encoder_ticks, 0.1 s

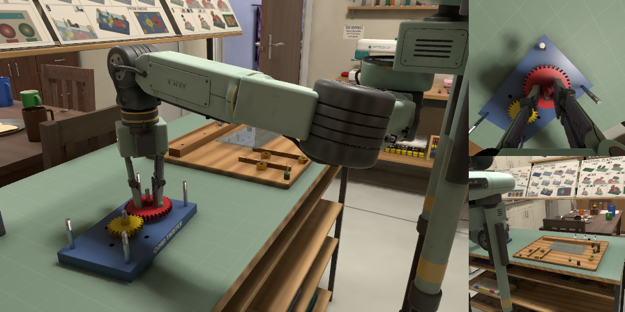R joints -92 100 82 103 79 95 28, 604 318 58, 0 0 -100, -63 -77 0, 24. Torso joints 601. Base. Camera 166 795 384, 43 -83 -36, -88 -47 0
998,3181,2984,3214,2945,3133,2366,24,601,0,0,2048

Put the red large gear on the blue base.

998,3186,2978,3212,2939,3138,2367,30,601,0,0,2048
